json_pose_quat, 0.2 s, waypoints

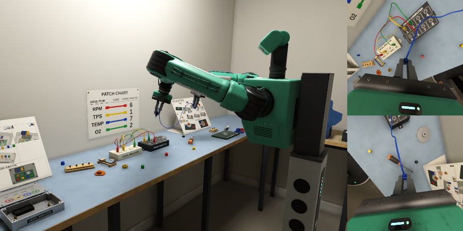R 650 -196 264, 22 4 -97, 94 -28 20, 11. L 660 177 257, 26 13 -96, -69 -67 -28, 11. Base. Camera -310 1209 504, 62 -76 -18, -77 -64 3
{"right": {"position": [0.650, -0.196, 0.264], "rotation": [0.049, 0.793, 0.599, 0.101], "gripper": 0.011}, "left": {"position": [0.660, 0.177, 0.257], "rotation": [0.114, -0.908, 0.392, -0.096], "gripper": 0.011}, "base": [0.000, 0.000, 0.000]}

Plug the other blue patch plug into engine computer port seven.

{"right": {"position": [0.679, -0.150, 0.263], "rotation": [0.016, 0.806, 0.575, 0.140], "gripper": 0.000}, "left": {"position": [0.689, 0.200, 0.255], "rotation": [0.095, -0.919, 0.356, -0.139], "gripper": 0.000}}
